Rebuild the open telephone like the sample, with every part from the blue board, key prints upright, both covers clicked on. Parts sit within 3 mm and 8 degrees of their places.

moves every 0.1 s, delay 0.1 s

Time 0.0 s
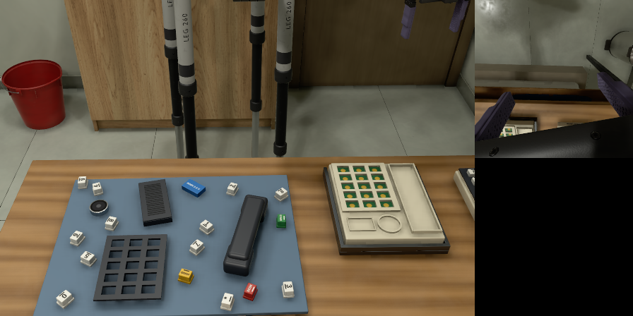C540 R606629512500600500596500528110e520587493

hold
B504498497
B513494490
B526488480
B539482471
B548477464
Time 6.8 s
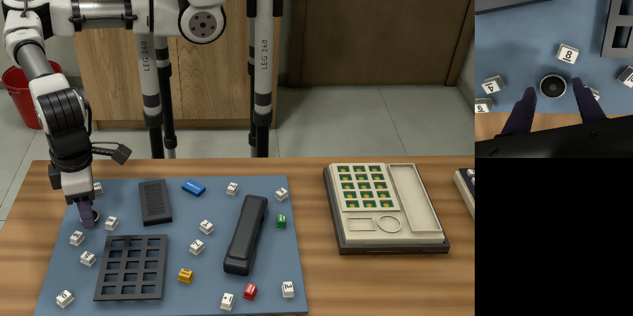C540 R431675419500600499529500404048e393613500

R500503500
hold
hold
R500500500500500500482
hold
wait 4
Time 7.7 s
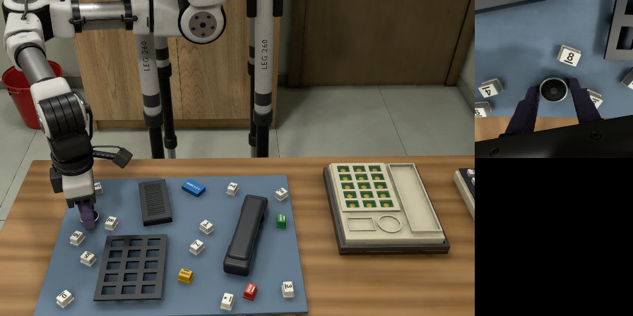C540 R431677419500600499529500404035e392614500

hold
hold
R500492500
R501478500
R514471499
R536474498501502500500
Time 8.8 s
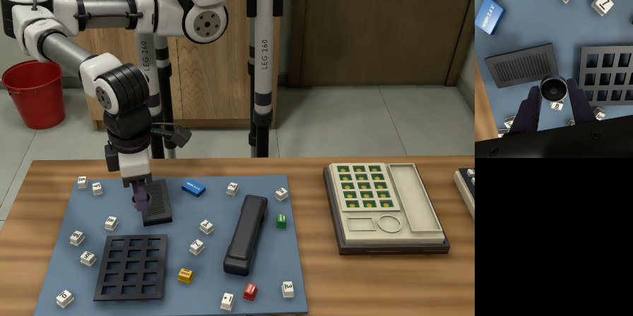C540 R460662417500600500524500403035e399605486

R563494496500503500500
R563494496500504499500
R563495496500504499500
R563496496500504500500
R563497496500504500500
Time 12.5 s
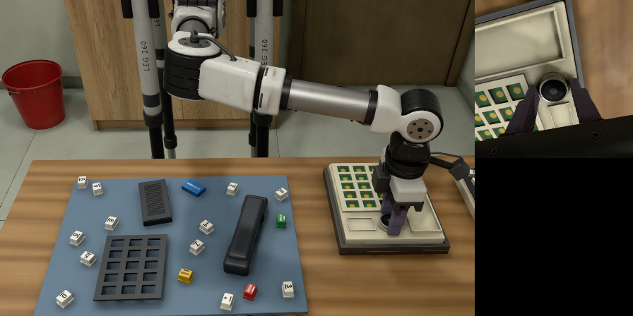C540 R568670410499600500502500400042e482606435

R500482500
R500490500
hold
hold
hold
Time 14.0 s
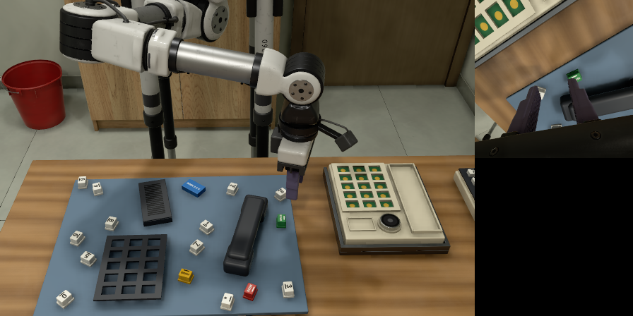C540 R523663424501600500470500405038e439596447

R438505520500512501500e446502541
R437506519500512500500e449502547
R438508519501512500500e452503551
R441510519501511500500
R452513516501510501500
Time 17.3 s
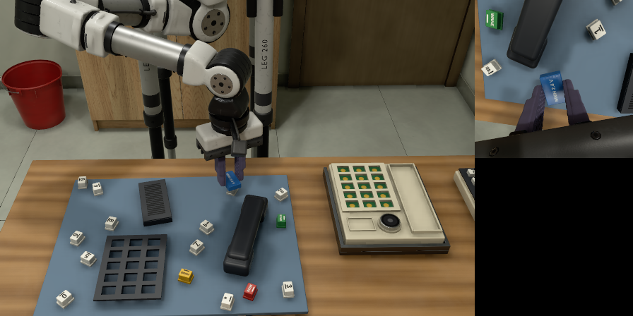C540 R499665431500600500407500464025e417594465

R550496481500547500500e542504465
R550497481500547500500e546496470
R550497481499547500500e548492475
R550498480499547500500e546506475
R550499480499547500500e547509477
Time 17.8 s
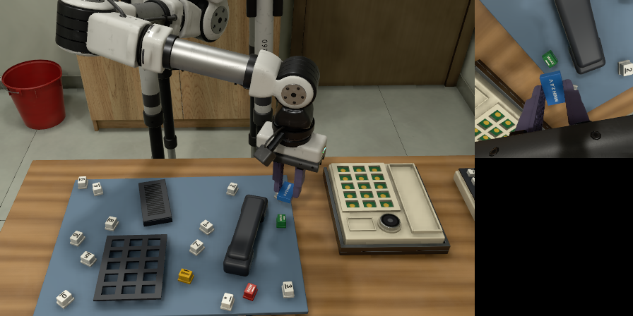C540 R526663421499600501411499546025e441593447

R550501480500545500500
R550502481499543500500
R543505484499541500500
R531508488499538499500
R518507492499528499500
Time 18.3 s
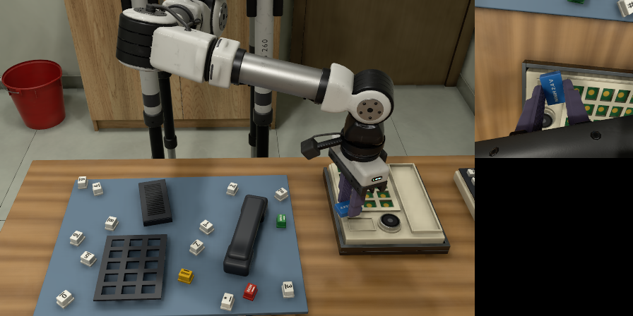C540 R551664411499600500472499596025e467595438

R507503497500514499500
R501501499500504500500
hold
hold
R499504501
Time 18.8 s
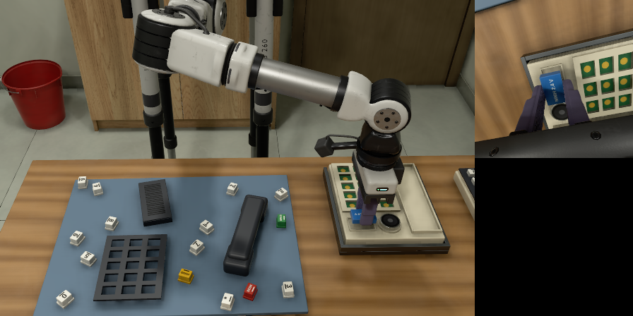C540 R556666409500600500498500600025e471595438

R499507501
R500509500
R500509500
R500507500
R500505500
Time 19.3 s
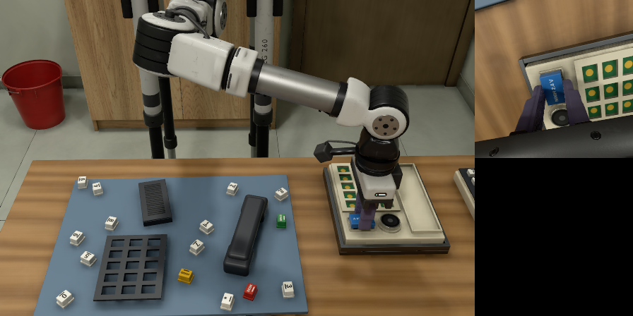C540 R556669409499600500498500600025e471596437

hold
R500501500
hold
hold
R500501500500500500510
R500501500500500500507
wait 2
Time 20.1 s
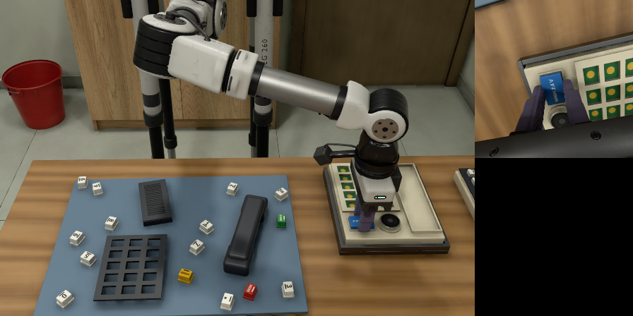C540 R556670409499600500498500600025e472597437

hold
hold
R500494500
R500484500
R500482500
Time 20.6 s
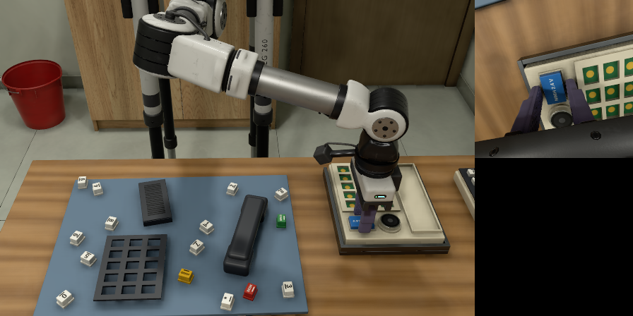C540 R556669409499600500498500600032e471597437

R500490500
R500498500
hold
hold
R486495503500490500534
R470491506500479500500
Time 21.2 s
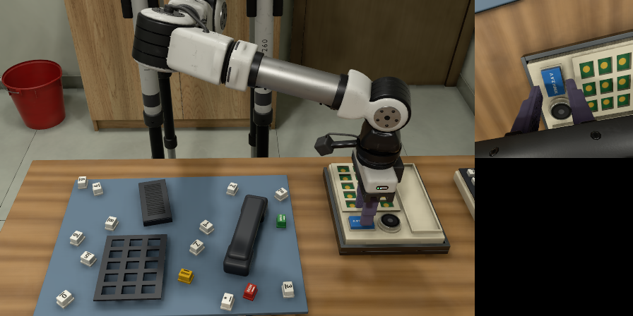C540 R556665409499600500498500600032e471594438

R452491509500473500500
R442495512500471500500e443501515
R436498513501470500500
R435499513501468500500
R434500513500467500500
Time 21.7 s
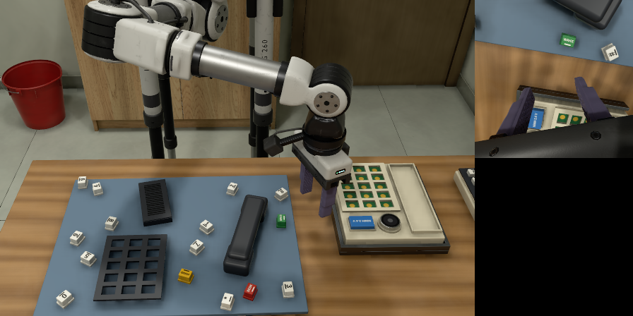C540 R531662414500600500453500588062e447593444

R434502514500466500500
R434503514501466500500
R435503513501466501500
R435504513500467501500
R435505513500467500500e456518548
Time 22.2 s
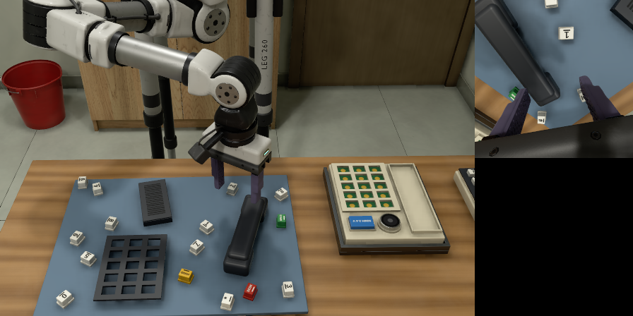C540 R497663421500600500411500545066e417597463

R435508514500468500500e460520551
R437510513500470500500e467517551
R449513511500472501500e476515542
R464513507500475501500e485515528
R481509504501485501500
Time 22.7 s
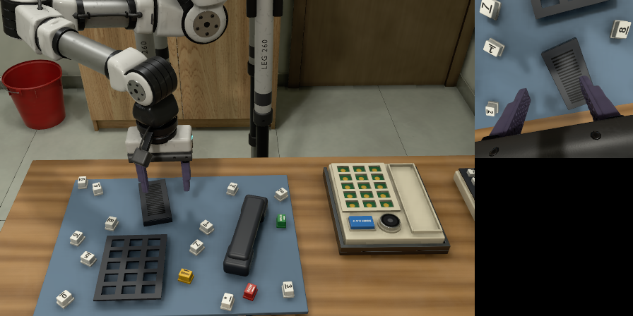C540 R465667428500600500400500491066e397607489

hold
R500501500500499500500
hold
R500500500
R500501500
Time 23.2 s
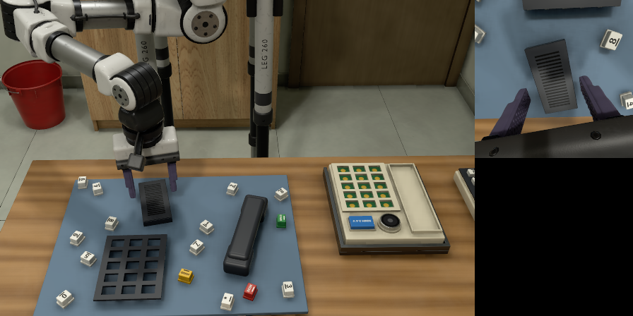C540 R460669429500600500403500477066e396609492

R500506500
R500512500500500501500
R500516500
R500516500
R500511500
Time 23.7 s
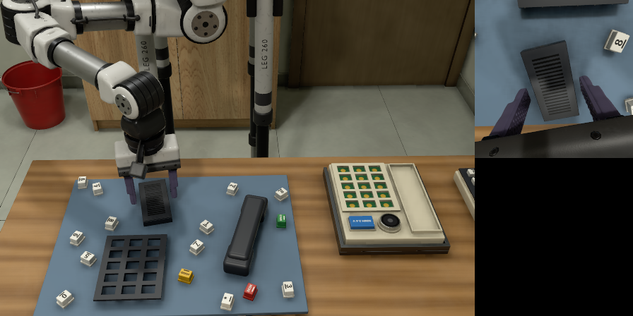C540 R460674429499600500403499477066e396611492

hold
hold
hold
R500500500500500500478
hold
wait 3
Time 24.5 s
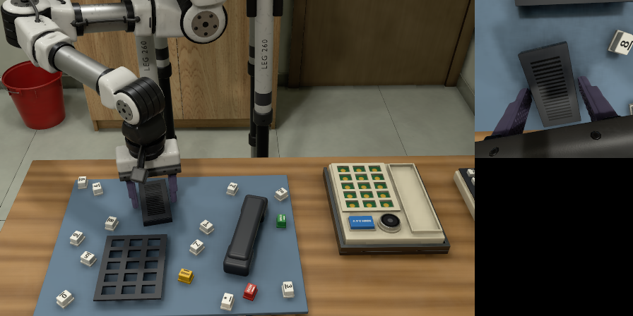C540 R460676429499600500403499477055e395612492

hold
R500492500
R501478500
R514471497500496500500
R539475493500488500500
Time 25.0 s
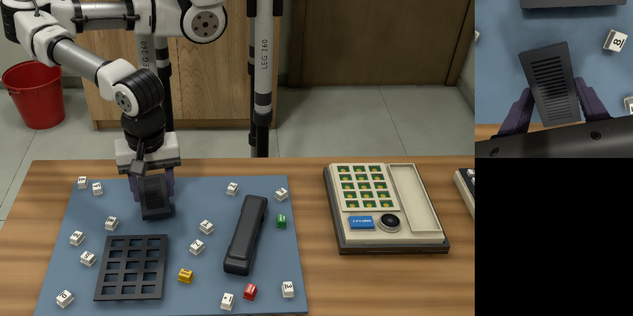C540 R460671429499600500403499476053e396610492

R558483489501482500500
R564488487500479500500
R565491488500477499500
R565493488500476499500
R565494488500475500500
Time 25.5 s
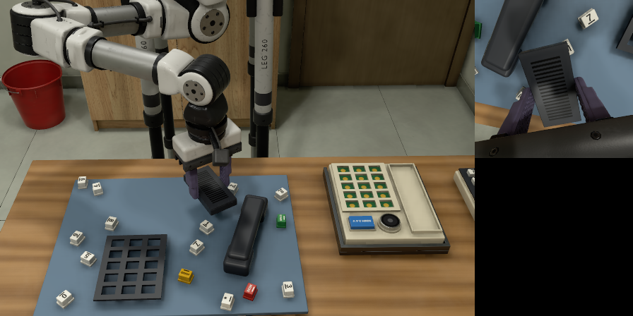C540 R491663423499600501417500444053e410605469

R565495488500475500500e549503455
R565496488499475499500
R565497488499474499500
R565497487500474499500
R565498487500475500500
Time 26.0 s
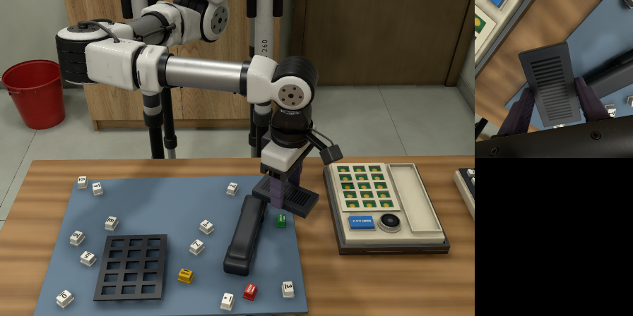C540 R525660417499600500452500413053e437605446

R564501487499476500500
R565502487499477499500
R557506489499478499500
R544510491499480499500
R527510494499485499500
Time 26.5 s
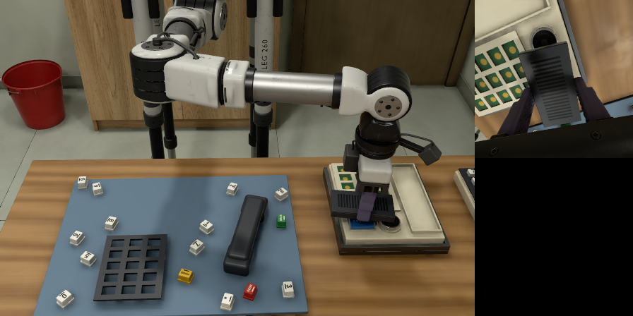C540 R557662411499600500492500400053e469607435

R511505497
R502501499500498500500
R499500499
hold
hold
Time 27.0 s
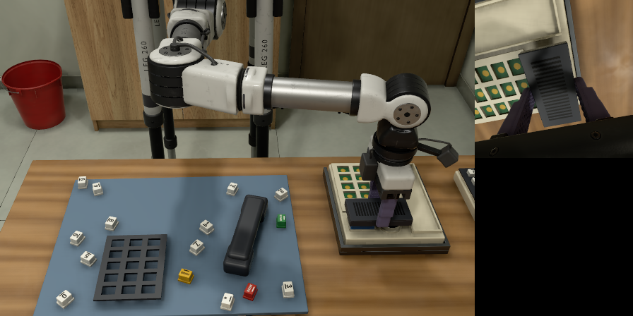C540 R562664410499600500502500400053e476609434

R500503499
R500507499
R500509499
R500508500
R500507500
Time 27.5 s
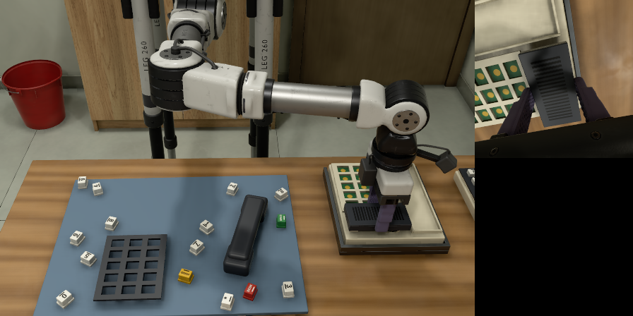C540 R562667409499600500502500400053e476610434

R500507500
R500507500
R500506500
hold
R499502500
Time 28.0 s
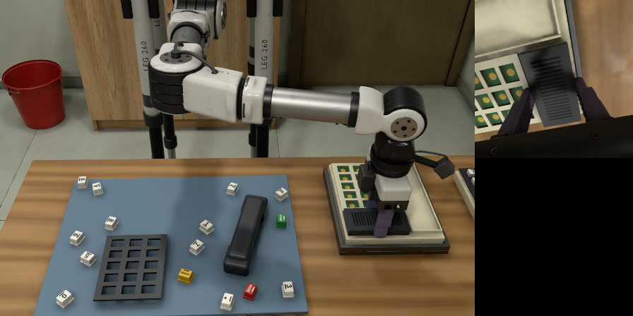C540 R562670409499600500502500400053e476612434

hold
hold
R499505500
R499509500
R499511500
R499514500
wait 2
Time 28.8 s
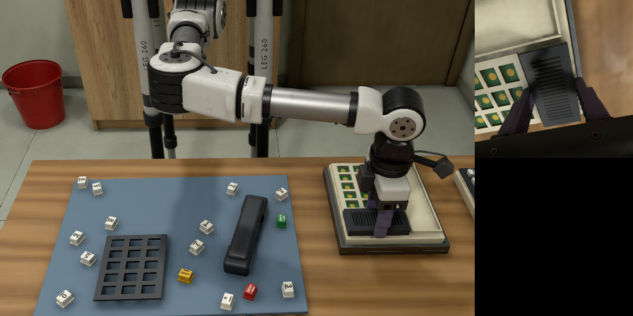C540 R562670410500600499502499400053e476612434

R499510500
R499506500
R499503500
R499500500
hold
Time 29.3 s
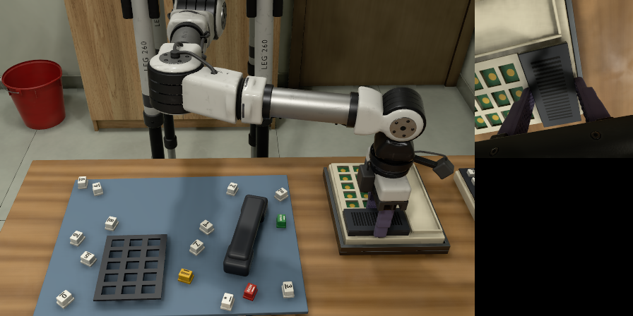C540 R562670410500600500502500400053e475612434

hold
R500500500500500500510
R500500500500500500507
hold
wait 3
R500494500
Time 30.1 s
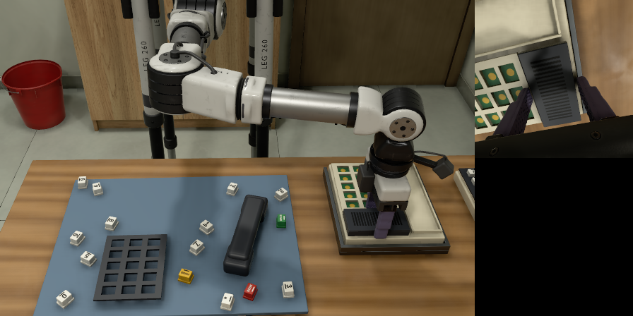C540 R562670409500600500502500400060e475612434

R500484500
R500482500
R500490500
hold
hold
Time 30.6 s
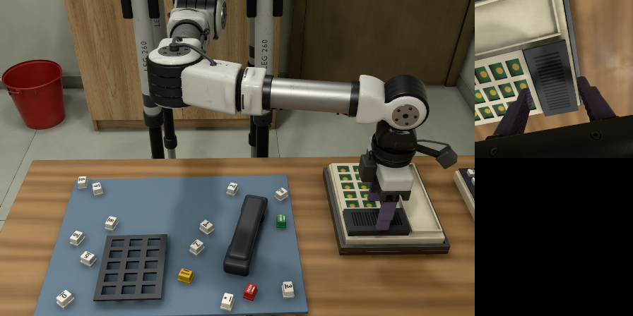C540 R562664410500600499502499400060e475609434

R500500500
R494498497500502500472
R483495490500505500500
R468493482500508500500
R455495475500509500500
R447497471501510500500
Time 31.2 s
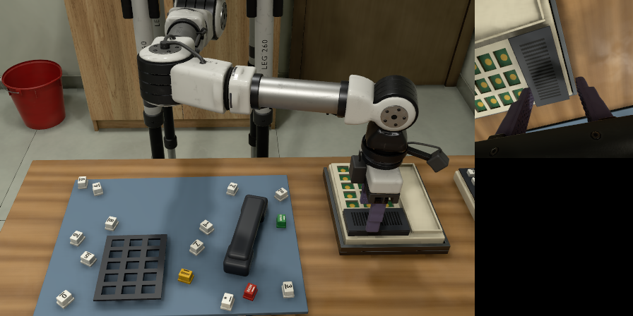C540 R555663405500600499496499400049e470608435

R445499469501510500500
R445501469500510500500e466504508
R445502469500510501500e470505508
R445504469500510501500
R446505470500510500500
